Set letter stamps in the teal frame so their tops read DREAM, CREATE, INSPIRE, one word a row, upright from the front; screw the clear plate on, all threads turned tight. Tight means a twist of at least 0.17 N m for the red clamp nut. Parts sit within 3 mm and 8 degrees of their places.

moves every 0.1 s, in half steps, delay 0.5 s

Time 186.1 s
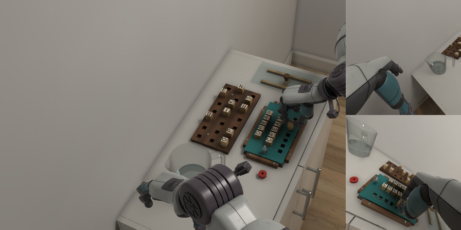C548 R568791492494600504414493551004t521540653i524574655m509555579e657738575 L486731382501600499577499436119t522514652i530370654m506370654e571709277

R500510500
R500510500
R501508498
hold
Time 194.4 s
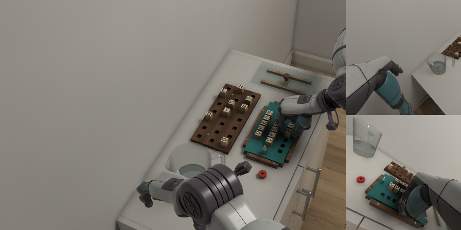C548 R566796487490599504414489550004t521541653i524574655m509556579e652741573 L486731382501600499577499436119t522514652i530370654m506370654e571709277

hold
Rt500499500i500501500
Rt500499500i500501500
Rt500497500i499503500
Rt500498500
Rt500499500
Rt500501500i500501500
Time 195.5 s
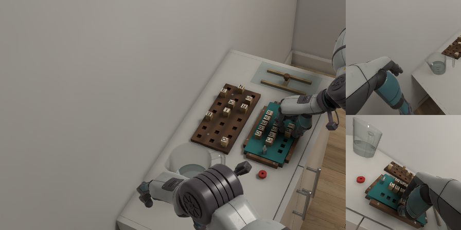C548 R566796487490599504414489550010t521536653i523578655m509556579e652741573 L486731382501600499577499436119t522514652i530370654m506370654e571709277

R476462532m500498509e522468511
R457476556498498499500i500501500m500499506e536480514
R444492574499496497500i500501500m500499508e538494514
R440498580t500499500m500500507e532500510
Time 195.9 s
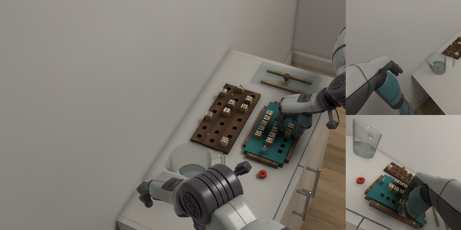C548 R566794487490599504414489550009t521537653i523578655m509556579e652741573 L486731382501600499577499436119t522514652i530370654m506370654e571709277

R440500580498498499500e526500507
R440502580498498499500e520502505
R442502577500496500500m499500501e514502504
R446506570e508506502
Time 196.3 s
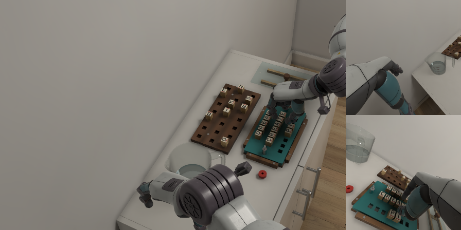C548 R559788496491600503413490549010t521536653i523580655m509554585e656735575 L486731382501600499577499436119t522514652i530370654m506370654e571709277

R458516554500498500500m500500501e503510502
R475530534e502516501
R488536516
R496528507
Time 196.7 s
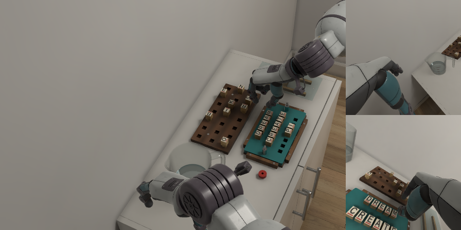C548 R547788513493600503412492548011t521536653i523580655m509554592e661735576 L486731382501600499577499436119t522514652i530370654m506370654e571709277

R500518500
R500510500
hold
hold
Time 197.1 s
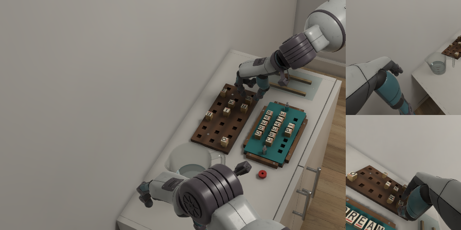C548 R539792523493600503412493546011t521536653i523580655m509554593e662737577 L486731382501600499577499436119t522514652i530370654m506370654e571710277

hold
R501502498t500502500i500497500
Rt500506500i500496500
R499500497t500509500i500495500
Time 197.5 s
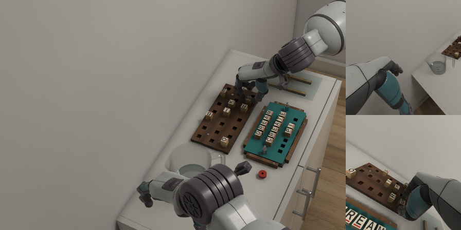C548 R539796523493600503412492546011t521536653i523580655m509554593e662739576 L486731382501600499577499436119t522514652i530370654m506370654e571710277

R498496499t500503500i500495500
R500488500t500499500i500499500
R500476500t501502499i501495498m500500499
R503454495t501507498i501493498m500499496e500472500
R508440486t501509498i501492498e498462499
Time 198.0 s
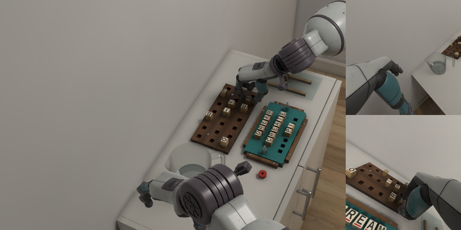C548 R539796523493600503412492546006t521539653i523577655m509554593e662740576 L486731382501600499577499436119t522514652i530370654m506370654e571710277

R525446459500502500500i501493498m500500496e496470500
R542466430t501509498i501492498m500500496e488482497
R553484413m500500496e477486491
R553494408499502497500m500500496e470490491
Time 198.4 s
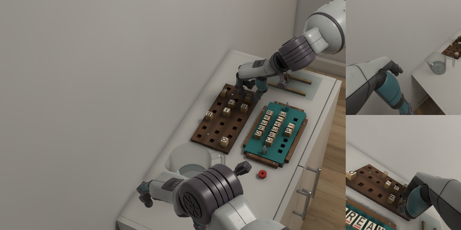C548 R539792523493600503412492546004t521540653i524575655m509554592e662739576 L486731382501600499577499436119t522514652i530370654m506370654e571710277

R554500406e460490485
R556504408499502497500m500500496e457496486
R553502413500502500500e453492481
R548510421m500500497
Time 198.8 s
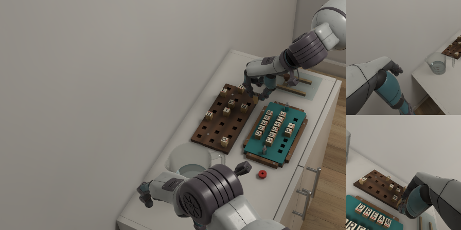C548 R545782512492600503412492547003t521541653i524575655m509554587e661733576 L486731382501600499577499436119t522514652i530370654m506370654e571710277

R532522442501502498500m500501498
R519536465
R508534486m500502498
R502526497
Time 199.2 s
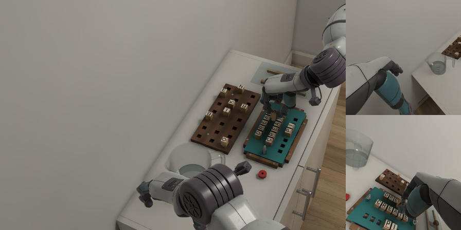C548 R557782493493600502413492548003t521541653i524575655m509554582e654731574 L486731382501600499577499436119t522514652i530370654m506370654e571709277

R500516500498500499500
R500508500
hold
hold
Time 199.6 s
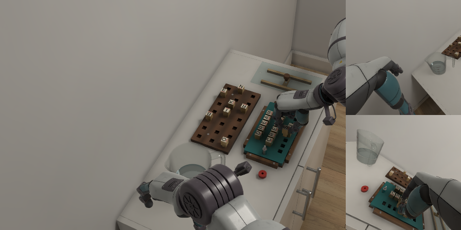C548 R563787482493600503413492549003t521541653i524575655m509555580e645733570 L486731382501600499577499436119t522514652i530370654m506370654e571709277

hold
R503504499499502502500
R503508499500502504500
R503508499
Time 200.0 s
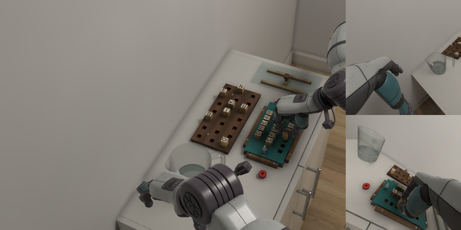C548 R563790482493600502413493549004t521541653i524575655m509556578e645736570 L486731382501600499577499436119t522514652i530370654m506370654e571709277

R500506500e500498500
R500506500
R500508500
R500510500
R500510500
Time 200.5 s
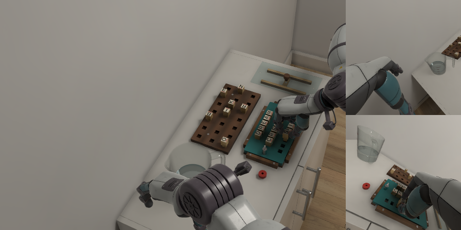C548 R564791482492600502414492550004t521541653i524575655m509556578e645737570 L486731382501600499577499436119t522514652i530370654m506370654e571709277

R500510500
R500512500
R500512500
R500510500
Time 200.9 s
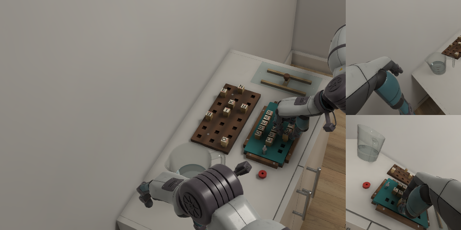C548 R564793482491600502414491550004t521541653i524575655m509556578e645737570 L486731382501600499577499436119t522514652i530370654m506370654e571709277

hold
hold
hold
Rt501507498i501494498
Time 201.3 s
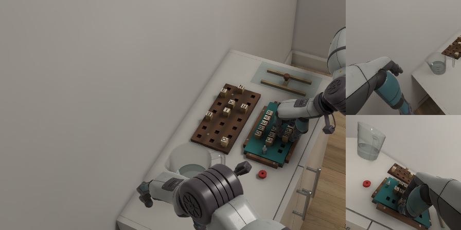C548 R564795482491600502414491550004t521541653i524575655m509556578e645739570 L486731382501600499577499436119t522514652i530370654m506370654e571709277

Rt500502499i500498499
Rt500499500i500501500
hold
Rt500499500i500501500
Rt500499500i500501500
Rt500497500i499503500
Rt500497500i499503500
hold
Ri500502500
R500498500
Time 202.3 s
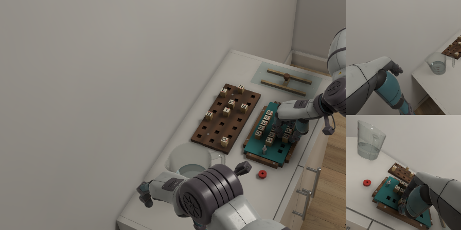C548 R564796482491600502414491550006t521539653i524576655m509556578e645740570 L486731382501600499577499436119t522514652i530370654m506370654e571709277

R500490500i500502500
R496478502
R486464515m500499503e509470505
R473456533m500498508e520466510
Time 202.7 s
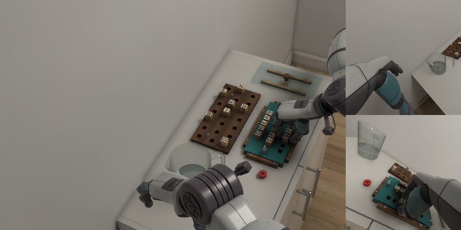C548 R564796482491600502414491550011t521536653i523579655m509556578e645740570 L486731382501600499577499436119t522514652i530370654m506370654e571709277

R452468557m500498509e529478513
R433488576500498500500m500497506e532494512
R427500587m500499504e531500511
R426502588500498500500m500500503e526500511
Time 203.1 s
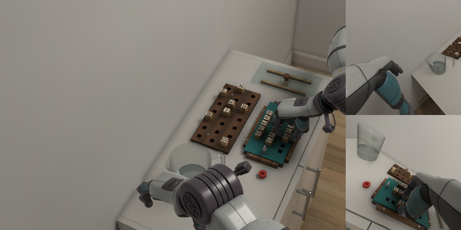C548 R563793482491600502414492550011t521536653i523580655m509556578e645739570 L486731382501600499577499436119t522514652i530370654m506370654e571709277

R427502587500496500500m500500503e517502506
R425500586m500501502e510504503
R425500586m499501502e503504502
R428502585502498501500e497504498
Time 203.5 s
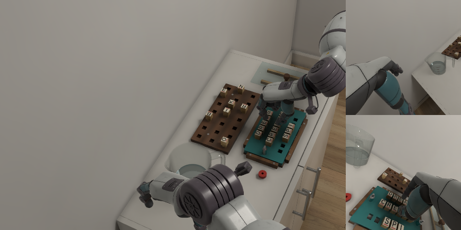C548 R552787495492600502414492550010t521536653i523581655m509553588e650734572 L486731382501600499577499436119t522514652i530370654m506370654e571709277

R430502581m500501502e490502497
R434506575501498503500e489504496
R451522554
R468532537502498501500
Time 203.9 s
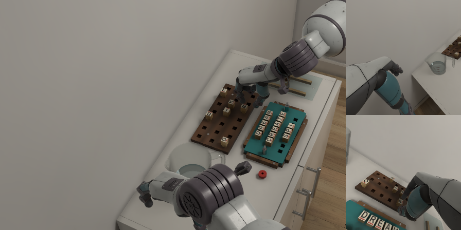C548 R536788514493600502413493548010t521536653i523581655m509553591e654734574 L486731382501600499577499436119t522514652i530370654m506370654e571709277

R487538518
R497528505
R499516497
R499508497
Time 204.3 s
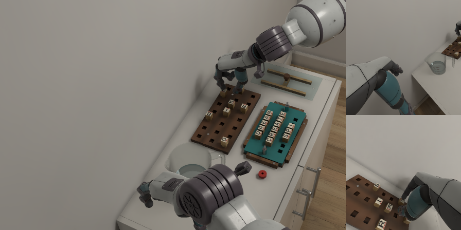C548 R522788531493600502412493547011t521536653i523581655m509554593e652734573 L486731382501600499577499436119t522514652i530370654m506370654e571710277

hold
R500502500
hold
hold
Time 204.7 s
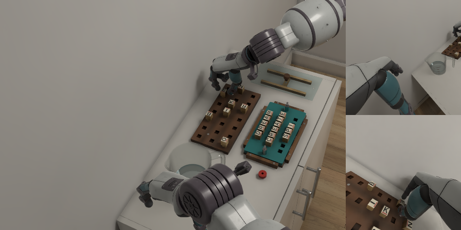C548 R519795534493600503412493546011t521536653i523581655m509554593e651738573 L486731382501600499577499436119t522514652i530370654m506370654e571709277

R500498500t501501500i500499500
Rt500504500i500496500
R500496500t500504500i500496500
R500496500t500504500i500495500
R500486500t500504500i500495500
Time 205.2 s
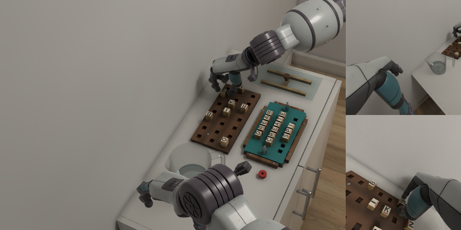C548 R519796534493600503412492546011t521536653i523581655m509554593e651739573 L486731382501600499577499436119t522514652i530370654m506370654e571709277

R502474501500498500500t500499500i500499500
R507454497500488500500t501503499i501497499m500500499e513472506
R517440491500476500500t501507498i501494498m500499496e529464510
R538448479500460500500t501509497i501492497e548476517
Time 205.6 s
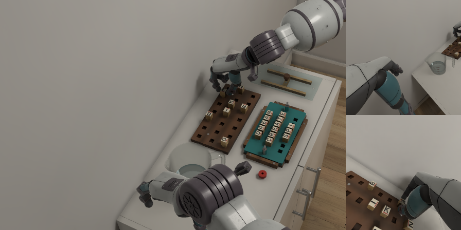C548 R519795534493600503412492546006t521540653i523577655m509554593e651739573 L486731382501600499577499436119t522514652i530370654m506370654e571709277

R561470464498448499500m500500496e570488523
R574490458498442499500t501509498i501492498m500500496
R578494456497440501500m500500496
R579504454497440498500m500500496
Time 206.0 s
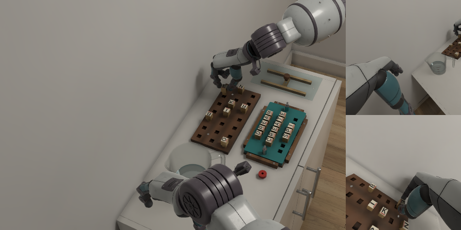C548 R520788533493600503409492541004t521540653i524575655m509554593e652736573 L486731382501600499577499436119t522514652i530370654m506370654e571709277

R576504455497440498500m500500496e560508513
R576502455498438499500e555506510
R579500454498438499500m500500496
R579500454497440498500
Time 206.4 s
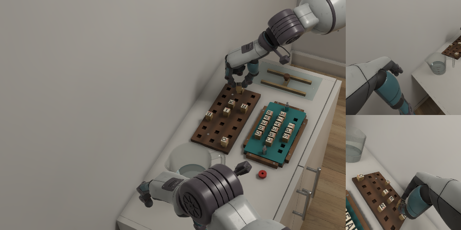C548 R533782526492600501400492504003t521541653i524575655m509554587e665732577 L486731382501600499577499436119t522514652i530370654m506370654e571709277

R576504455498440496500
R576502455499438497500m500502498e513520501
R574506456499440497500e509518501
R559516463498454496500e504520500
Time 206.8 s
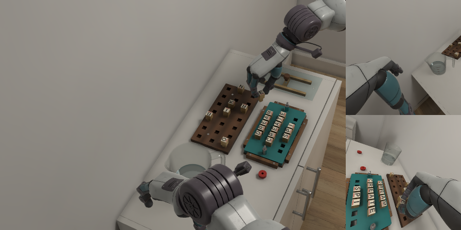C548 R549782516492600498409491460003t521541653i524575655m509554582e678734580 L486731382501600499577499436119t522514652i530370654m506370654e571709277

R543526475498468496500e503522499
R524532487498482496500e498520499
R508526495
R500518500
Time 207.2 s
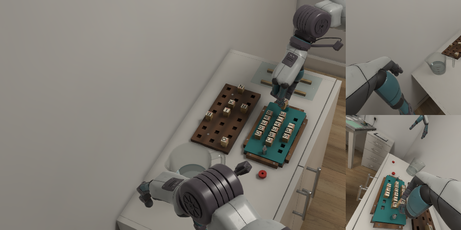C548 R566782506494600495434492425003t521541653i524575655m509555579e684738581 L486731382501600499577499436119t522514652i530370654m506370654e571709277

R500508500
hold
hold
hold
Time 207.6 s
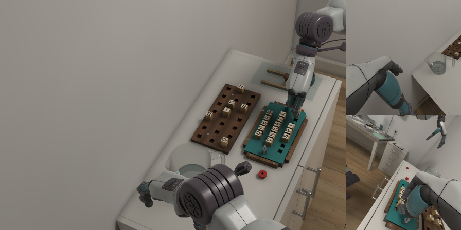C548 R574787502496600493451492413004t521541653i524575655m509556578e686742580 L486731382501600499577499436119t522514652i530370654m506370654e571709277

R499500502
R498502503498502499500
R497506505498504499500
R499506506
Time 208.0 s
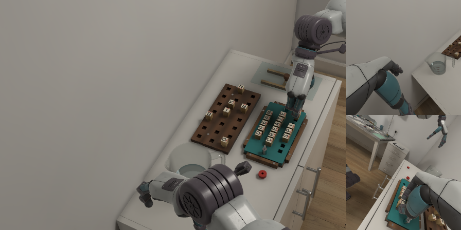C548 R574789501496600493451492413004t521541653i524575655m509556578e686744580 L486731382501600499577499436119t522514652i530370654m506370654e571710277

R501506503
R500506500
R498506499
R500508500
R500508500
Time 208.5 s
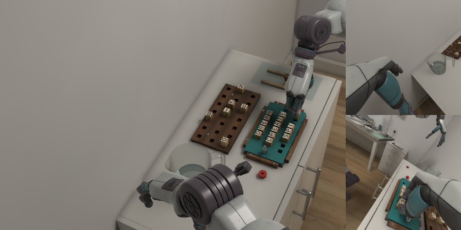C548 R573790502497600492449492414004t521541653i524575655m509556578e686744580 L486731382501600499577499436119t522514652i530370654m506370654e571710277

R500510500
R500510500
R500512500
R500510500
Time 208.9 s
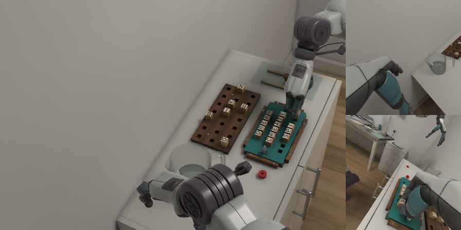C548 R573791502497600492449491414004t521541653i524575655m509556578e686745580 L486731382501600499577499436119t522514652i530370654m506370654e571710277

R500510500
R500510500
hold
hold
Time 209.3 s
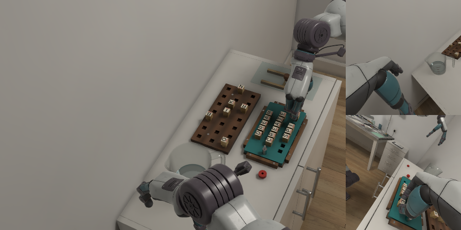C548 R573793502497600492449492414004t521541653i524575655m509556578e686746580 L486731382501600499577499436119t522514652i530370654m506370654e571710277

hold
Rt501504499i501496499
R500500500498500499500t501500500i500499500
Rt500499500i500501500
